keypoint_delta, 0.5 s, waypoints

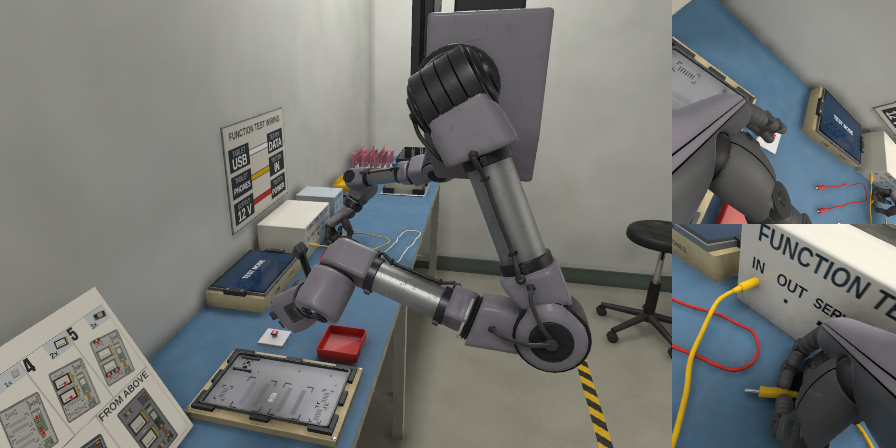R -7 644 1485, 7 96 -28, -100 8 1, 0, tips 16 36 107, 22 54 108, 5 44 68, -11 40 60, -27 38 55. L -77 455 849, 23 23 95, 82 -57 -6, 96, tips 15 12 123, 26 -105 124, 5 -106 125, -16 -106 122, -40 -102 103. Base. Camera 1440, -1 35 94, 100 3 0

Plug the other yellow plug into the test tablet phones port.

R501488499501500500501500500t501507497i500493497m500501494r500501497l500501496 L500500500t500500500
